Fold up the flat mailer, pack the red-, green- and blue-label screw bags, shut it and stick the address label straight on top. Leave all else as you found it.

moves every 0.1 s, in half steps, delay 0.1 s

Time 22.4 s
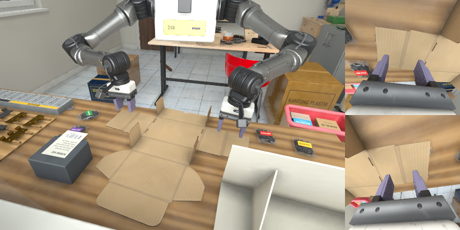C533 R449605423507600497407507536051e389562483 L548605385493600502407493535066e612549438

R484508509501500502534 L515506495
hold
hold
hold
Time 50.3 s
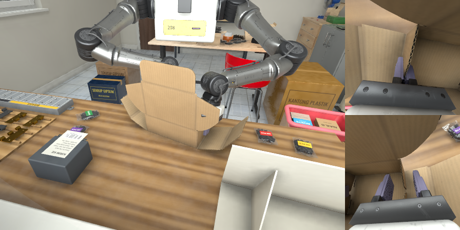C533 R478598418466560428409500542049e414551457 L526614395487597478413500549003e606558438

R472464541565506469500e434470529
R460470542582508459500e421474544
R453472543585508455500e424478550
R441476548572506461500e423484558
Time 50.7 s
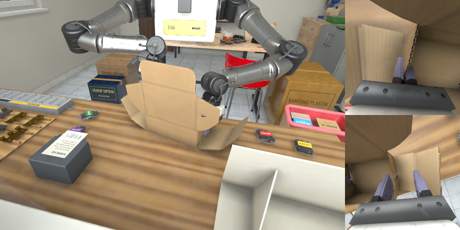C533 R472590427483593467412500547049e403545462 L526614395487597477413500549003e606558439

R425480553553504472500e423488567
R409488561530502484500e420484580
R399500563513502494500
R403530557503500497500
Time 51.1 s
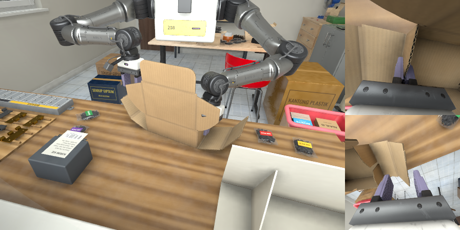C533 R455586438499600499413500549049e386541477 L526614395487597477413500549003e606558439

R418564548498500495500
R450596531
R481612515
R506606499499500498500
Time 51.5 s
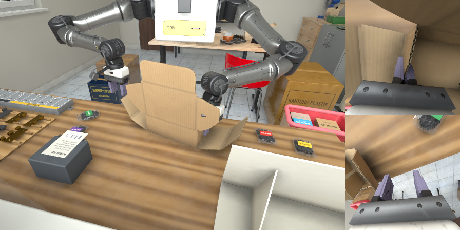C533 R440602446502600499413503549049e374544495 L526614395487597477413500549003e606558439

R522586490e522538481
R543550479498500496500
R560518469495500494500
R563496465492500486500
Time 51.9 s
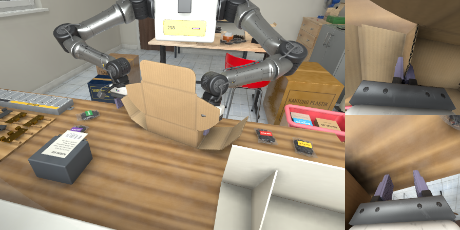C533 R447617443505600498413505549049e379552492 L526614395487597477413500549003e606558439

R557486470488500477500
R549474473480500465500
R548466476472500453500
R550456475471500450500
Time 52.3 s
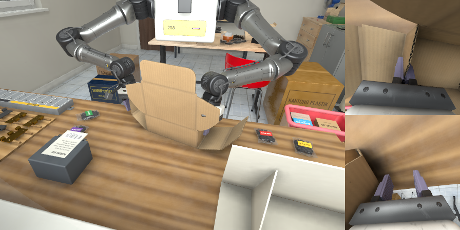C533 R459613436525596486416529547049e382556489 L526614395487597477413500549003e606558439

R552448474475500454500e490502517
R553448472483500466500
R552454470488500479500
R557468470
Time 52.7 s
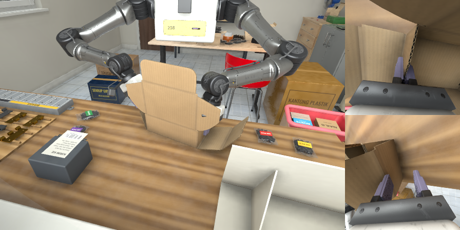C533 R470603430551581471429559540049e380557492 L526614395487597478413499549003e607558439

R560480469
R557494470505500511500
R548504476512500523500
R533514485525500541500e569478414
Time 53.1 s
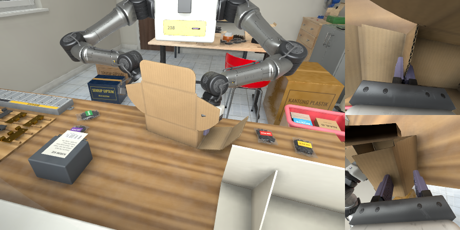C533 R482599423549583473427556540049e389559482 L526614395487597477413500549003e606558438

R518522492533500560500e584462403
R505532498536500565500
R499542503532502558500
R496550506521502537500
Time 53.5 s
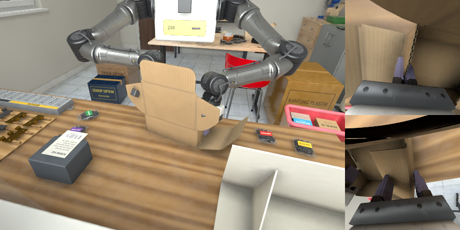C533 R486604421512599493413513548049e406554463 L526614395487597477413500549003e606558439

R496550506510500517500
R494534507
R497514503
hold
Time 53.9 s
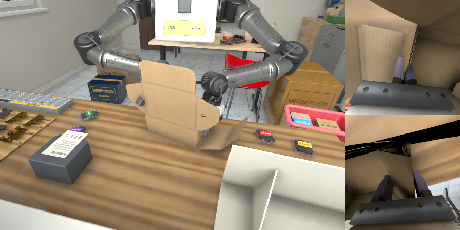C533 R485612421499600500413499549050e413555459 L526614395487597477413500549003e606558438

hold
R494502507501500502460
R489504509502500504460
R483506510502500504460
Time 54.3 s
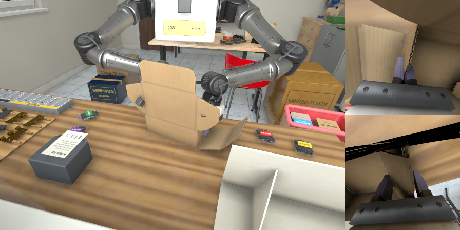C533 R484612422499600500413499549050e413555459 L526614395487597477413500549003e606558439

R481506511502500504500
R483504510502500504500
R488502508502500504467
hold
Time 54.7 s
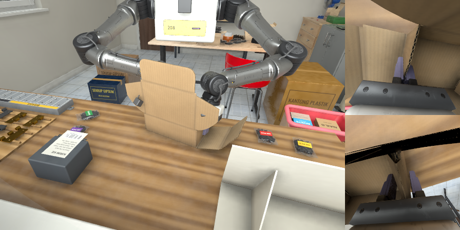C533 R482613423497600501413497549029e412556460 L526614396486597478413499549003e606558439

hold
hold
R502502499
R502508499
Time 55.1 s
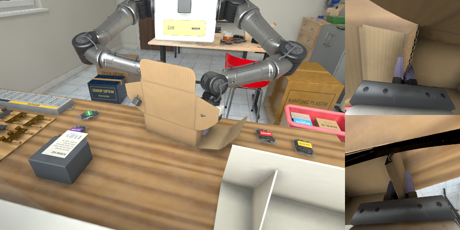C533 R481613423497600501413497549014e411555461 L526614396486597478413499549003e606558439

R503514501
R503522501
R503530501
R503534501
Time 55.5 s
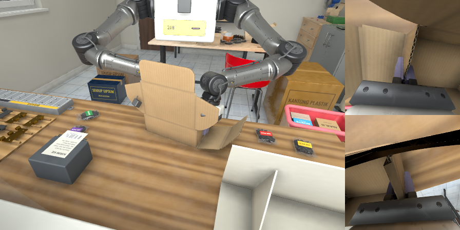C533 R481614423498600501412498548013e411556461 L526614396487597477413500549003e606558439

R503536503
R503536501502500504505
hold
hold
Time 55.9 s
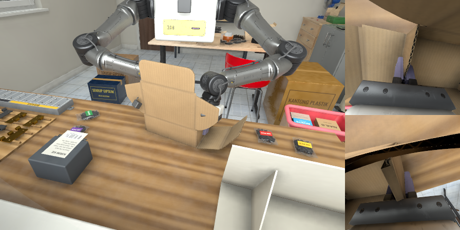C533 R481615423497600501413497549013e412557461 L526614396487597477413500549003e606558439

R503532501501500502500
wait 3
R503522501501500502506
R503514501
R503502501e504492494
R503492501
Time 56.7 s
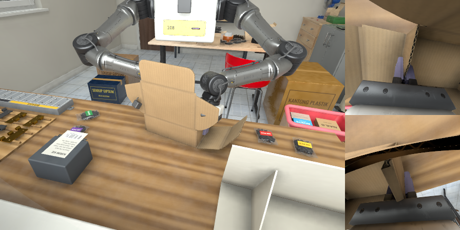C533 R481615423497600501413497548013e411557461 L526614396487597477413500549003e606558438

R503492501
R504496500
hold
R504502500
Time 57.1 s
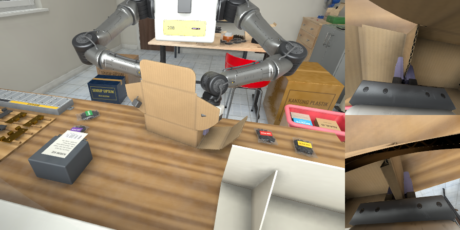C533 R481614423497600502413496548010e411555460 L526614396487597478413499549003e606558439

R504508500
R504512500
R504518500
R505526502
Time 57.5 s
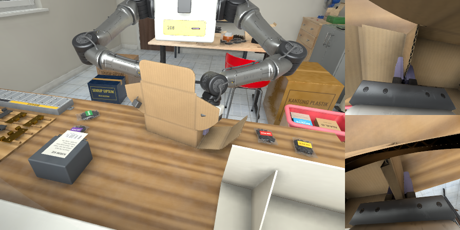C533 R481615423497600502412497548010e411556461 L526614396487597477413500549003e606558439

R505530502
R503532503
hold
R503530503
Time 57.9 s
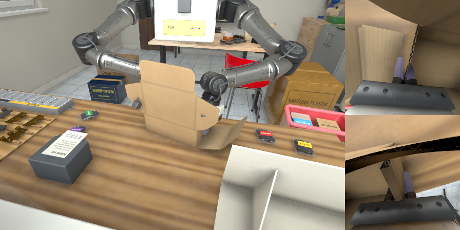C533 R481615423498600501412497548011e411556461 L526614396487597477413500549003e606558439

hold
hold
hold
hold
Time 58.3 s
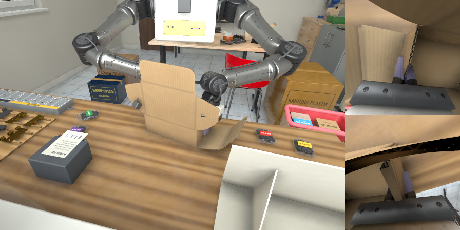C533 R481616423498600501412497548011e411556461 L526614396487597477413500549003e606558439

R503528503 L503508503500500500540
R503526501 L503508503500500500540
R503520501500500500500 L503508503500500500540
R501516502 L505506502500500500540
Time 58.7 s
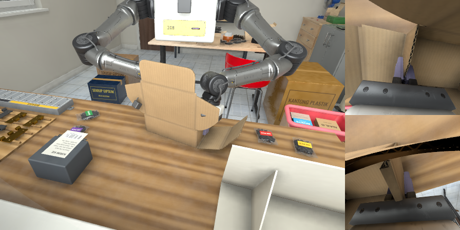C533 R481616423498600501412497548011e411556461 L526614396487597477413500549007e606558439

R501512502499500498500 L505500502502500499534
R500508500 L503488503505500496500e497484493
R500506500499500498500 L502450505516500491500e487464480
R500506500 L505412502528498485500e481446471
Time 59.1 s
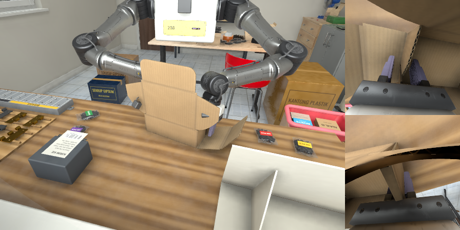C533 R481615423499600501412499548011e411556461 L527613396489597480413500549043e606557438

R500506500 L525402491528498485500
L539414485521500488500
L531454491512500492500
L510486498
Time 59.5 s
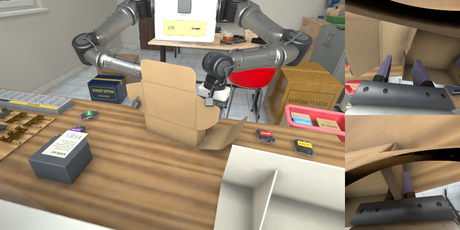C533 R481615423500600500412499548010e410556461 L531595395498600497412500548050e605546433

L499502503
R499500503
hold
R500502500
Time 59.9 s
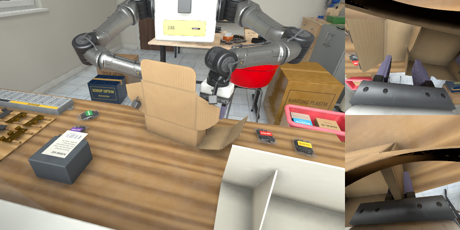C533 R481615423500600500412499548010e410556461 L532593395500600499412500548050e605545433

L500500500
hold
R500502500500500500490 L505498498
R500506500 L539482480
R499510498 L580466458502500499500
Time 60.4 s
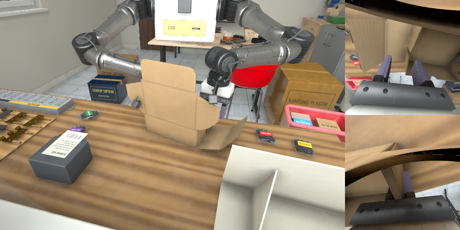C533 R481615423500600500412499548009e410556461 L533593395500600499412500548050e605545433

R499510498500500500500 L606468444
L610482442
R500510500 L604504444501502502500
L598522445502500504500
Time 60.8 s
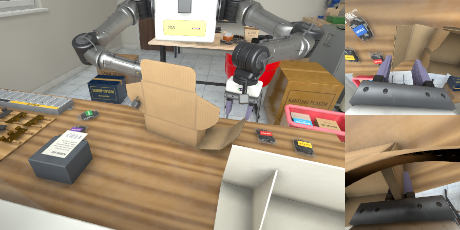C533 R481615423500600500412500548009e410556462 L553587384500600500412500548050e615540437

L576556459502500504500e516512512
L551588473502500504500
L521608488
L499608503
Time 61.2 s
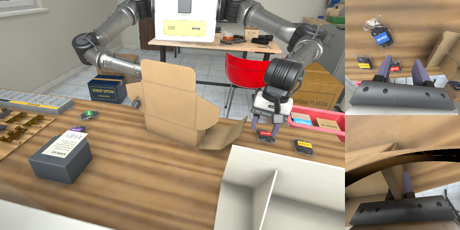C533 R481615423500600500412500548009e410556462 L569598375497600502412497548050e619543440

L472576517
L452538526499500498500
L438514532
L437506535e483504492
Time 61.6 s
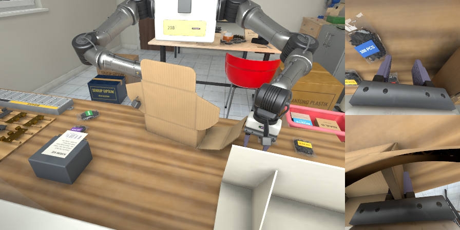C533 R481615423500600500412500548009e410556462 L565614377497600502412497548050e615551440

L442494532507500515500
L451482527517500532500
L459476525528500549500
L459474525532500558500
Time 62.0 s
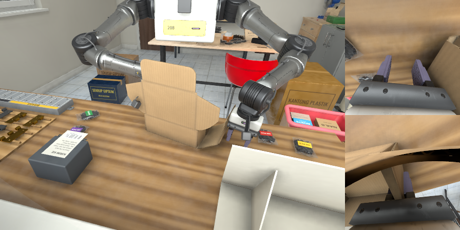C533 R481615423500600500412500548009e410556462 L552613384487599507413485548050e613553440

L455466527528500553500
L451456527523500542500
L449452527515500528500
L449456527509500516500
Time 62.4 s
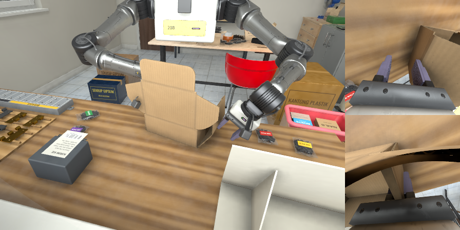C533 R481615423500600500412501548009e410556462 L542606390452584526427445540049e614558442

L446470531
L442484532500500500500e488498492
L446498531492500488500e483490486
L456506524486500473500
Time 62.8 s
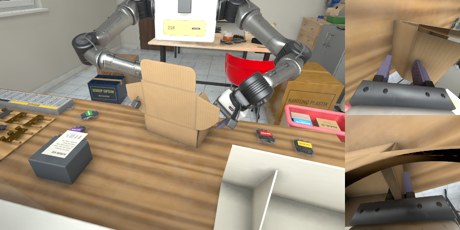C533 R481615423500600500412500548009e410556462 L531599396447579529430439538049e612558441

L471512518476500456500
L484520509468500442500
L495532504467500440500
L500542500471500445500
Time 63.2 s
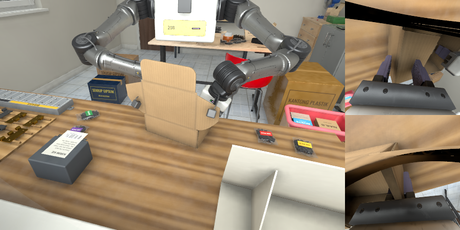C533 R481615423500600500412500548009e410556462 L524601400473595515417469546050e606553436

L504548498482500464500
L504548498491500484500
R500510500 L507534501
L503512501
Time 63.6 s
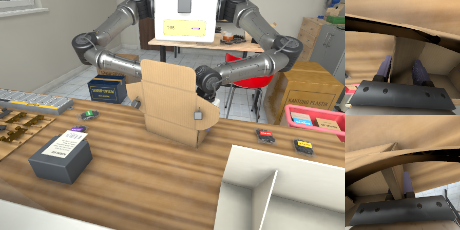C533 R481615423500600500412500548009e410556462 L524610400499600500412499548050e598553433

hold
hold
L505502496499500498460
L509504491498500496460
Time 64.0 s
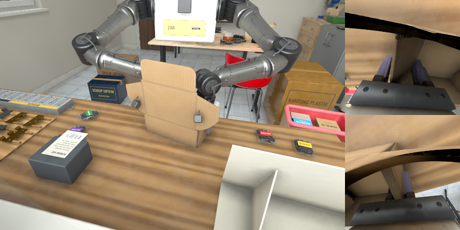C533 R481615423500600500412500548009e410556462 L524612400500600500412500548050e598553434

L514504487498500496460
L518504486498500495500
L515502489498500496464
hold
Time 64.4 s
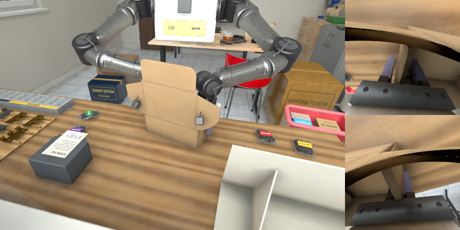C533 R481615422501600500412501548009e410557462 L526613398502600499413502549033e598553433

hold
hold
hold
L502500499
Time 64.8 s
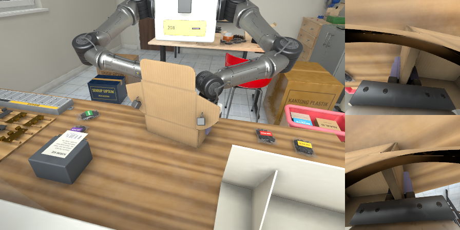C533 R481615422501600499413501548009e410557462 L527613397502600499413502549014e598553434

hold
L500502500
L500506500
L500514500
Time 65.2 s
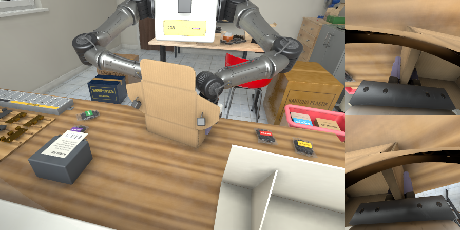C533 R481615422501600500413501549009e410557462 L527613397502600499413502549012e598553434

L500522500e496502500
L499528503
L499532503
L500536504
